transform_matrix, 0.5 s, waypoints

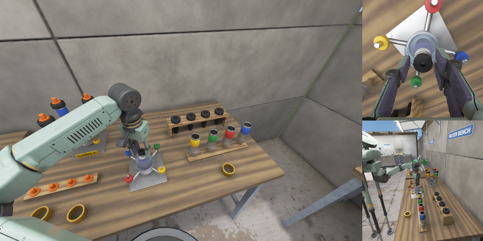R 615 28 149, 0 -1 -100, 56 83 -1, 42. Base. Head -17 40. Camera 238 -24 598, 73 -22 -64, -29 -96 0
matrix: -0.831 0.556 0.000 0.615 0.556 0.831 -0.007 0.028 -0.004 -0.005 -1.000 0.149; gripper: 0.042
base: 0.000 0.000 0.000
head: -0.291 0.698

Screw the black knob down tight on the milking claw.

matrix: -0.949 -0.315 0.004 0.614 -0.315 0.949 -0.003 0.029 -0.003 -0.004 -1.000 0.147
